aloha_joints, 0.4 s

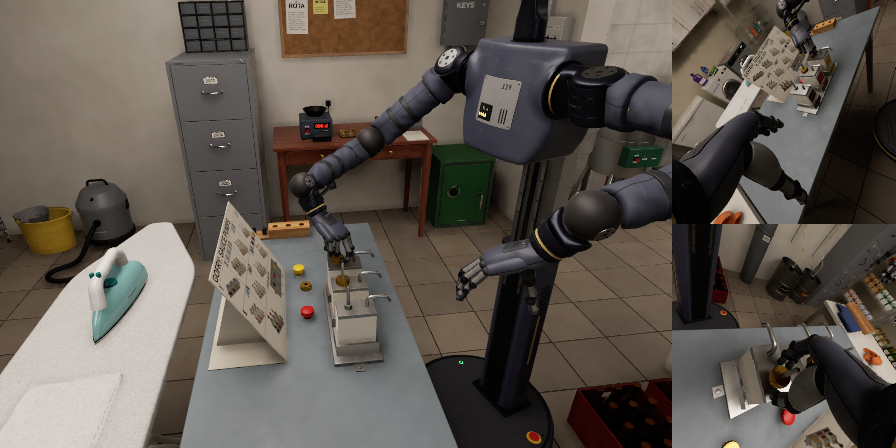R joints 42 25 -50 66 -97 85 87, 499 -137 152, 0 0 -100, -45 89 0, 39, tips 15 20 124, 24 74 125, 6 74 125, -10 40 66, -21 39 59. L joints 74 91 -91 109 114 -46 -51, 419 380 327, 0 0 -100, -57 82 0, 96, tips 15 12 123, 21 -106 124, 4 -106 125, -13 -107 122, -28 -104 102. Torso joints 934. Base. Camera 934 839 807, -36 -81 -46, -91 41 -2
[1.289, 1.584, -1.585, 1.909, 1.982, -0.809, -0.887, 1.00, 0.015, 0.012, 0.123, 0.021, -0.106, 0.124, 0.004, -0.106, 0.125, -0.013, -0.107, 0.122, -0.028, -0.104, 0.102, 0.726, 0.443, -0.875, 1.155, -1.690, 1.475, 1.522, 0.40, 0.015, 0.020, 0.124, 0.024, 0.074, 0.125, 0.006, 0.074, 0.125, -0.010, 0.040, 0.066, -0.021, 0.039, 0.059, 0.934, 0.000, 0.000, 0.000]

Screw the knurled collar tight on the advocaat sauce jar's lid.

[1.289, 1.583, -1.585, 1.909, 1.981, -0.809, -0.886, 1.00, 0.015, 0.012, 0.123, 0.021, -0.106, 0.124, 0.004, -0.106, 0.125, -0.013, -0.107, 0.122, -0.028, -0.104, 0.102, 0.725, 0.443, -0.875, 1.154, -1.691, 1.474, 1.524, 0.15, 0.015, 0.028, 0.123, 0.024, 0.067, 0.125, 0.006, 0.066, 0.125, -0.010, 0.040, 0.066, -0.021, 0.039, 0.059, 0.934, 0.000, 0.000, 0.000]
